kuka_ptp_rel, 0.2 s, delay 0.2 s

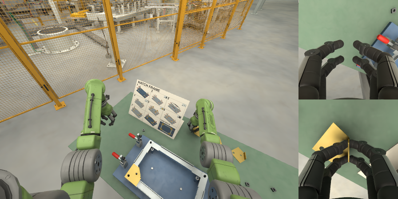R joints 9 27 26 36 35 -108 -77, 616 -285 897, 1 0 -100, -21 98 0, 0, tips 18 -5 146, 18 7 146, -18 7 146, -18 -6 146. L joints 10 -7 87 33 59 -147 137, 523 274 1075, -1 0 -100, -5 -100 0, 17, tips 18 17 146, 18 -17 146, -18 -16 146, -18 17 146. Torso joints 824. Base. Camera 118 4 1673, 71 5 -70, 6 -100 0

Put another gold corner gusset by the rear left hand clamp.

R: PTP_REL {A1 -3.16, A2 -10.59, A3 8.89, A4 7.93, A5 6.18, A6 -10.22, A7 4.68}
L: PTP_REL {A1 -0.05, A2 0.23, A3 -0.17, A4 -0.11, A5 -0.05, A6 0.04, A7 0.01}
L: GRIP(17.9)
